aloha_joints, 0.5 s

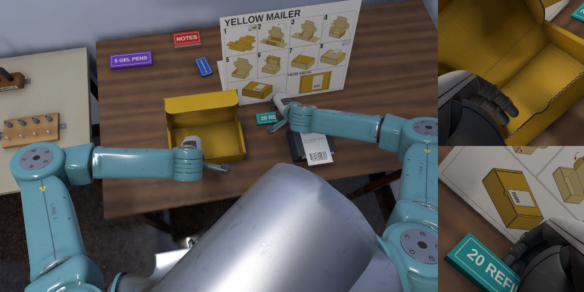R joints 66 44 -99 92 23 -49 82, 520 -233 795, 0 0 -100, 100 -3 0, 41, tips 15 16 125, 21 72 125, 4 72 125. L joints 77 26 -101 121 40 -86 99, 371 56 894, -19 1 -98, -98 3 19, 46, tips 15 -17 125, 21 -77 126, 4 -78 125. Torso joints 349. Base. Camera 113 44 1736, 33 -7 -94, -17 -99 1
[1.345, 0.458, -1.771, 2.113, 0.696, -1.501, 1.731, 0.48, 0.015, -0.017, 0.125, 0.021, -0.077, 0.126, 0.004, -0.078, 0.125, 1.150, 0.771, -1.726, 1.603, 0.407, -0.849, 1.429, 0.43, 0.015, 0.016, 0.125, 0.021, 0.072, 0.125, 0.004, 0.072, 0.125, 0.349, 0.000, 0.000, 0.000]

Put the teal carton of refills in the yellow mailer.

[1.345, 0.457, -1.771, 2.112, 0.698, -1.501, 1.730, 0.48, 0.015, -0.017, 0.125, 0.021, -0.078, 0.126, 0.004, -0.078, 0.125, 1.147, 0.770, -1.726, 1.601, 0.399, -0.848, 1.433, 0.22, 0.016, 0.029, 0.123, 0.021, 0.064, 0.124, 0.004, 0.068, 0.125, 0.349, 0.000, 0.000, 0.000]
